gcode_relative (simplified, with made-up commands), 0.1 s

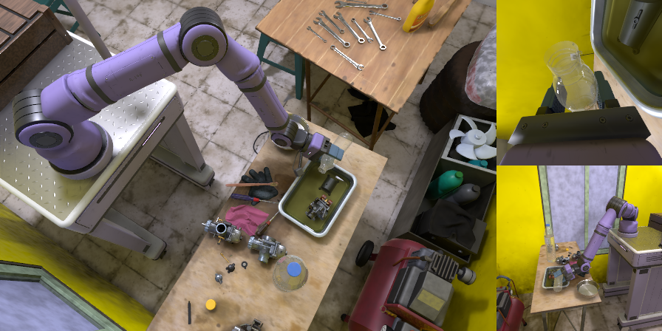R 920 348 107, 94 15 -31, -30 -8 -95, 48. Camera 939 -145 1099, -24 30 -92, 86 51 -5

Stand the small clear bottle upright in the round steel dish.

G91 G1 X-2.6 Y-0.1 Z2.5 A-3.5 B-0.9 C1.4 S45.5
